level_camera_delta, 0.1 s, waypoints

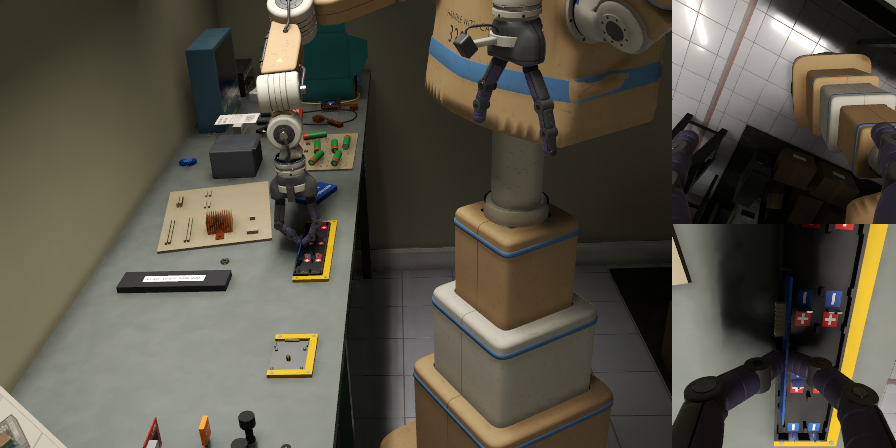R -125 702 1296, 3 100 -3, 100 -3 -7, 0, tips 0 -5 145, 0 7 146. L 210 356 929, 0 100 0, -44 0 90, 126, tips 0 75 146, 0 -74 147. Base. Camera 730, -4 46 89, 100 8 0

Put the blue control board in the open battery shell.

R499502500501500501500t500512494i500479489 L500500499500500500500 B500500501
